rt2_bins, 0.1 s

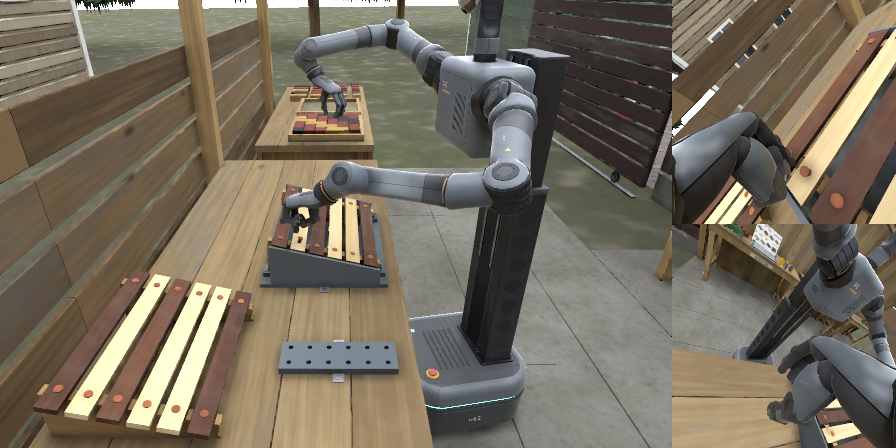R 420 -420 291, 0 1 -100, -77 64 1, 43, tips 17 17 124, 26 77 125, 6 76 125, -15 77 121. L 624 207 143, 24 -3 -97, -83 51 -22, 0, tips 24 -44 81, 23 -47 124, 6 -44 75, -13 -40 67. Base. Camera 689 1240 702, -15 -87 -47, -99 17 -1

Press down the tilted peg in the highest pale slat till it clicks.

0 128 128 128 128 128 128 142 128 128 128 128 128 128 128 128 128 128 128 128 125 128 125 127 129 127 255 128 128 128 128 127 128 128 128 128 128 128 128 128 128 128
